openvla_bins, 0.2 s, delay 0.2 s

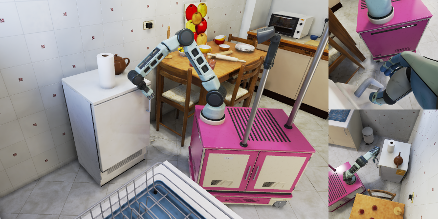R -112 -119 1673, -7 19 98, 79 60 -6, 46, tips 12 10 104, 18 69 105, 4 69 105, -10 69 102, -23 70 92. Camera 1606, 5 -84 -54

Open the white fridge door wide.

131 135 140 128 128 128 147 128 128 128 128 128 128 128 128 128 128 128 128 128 128 128
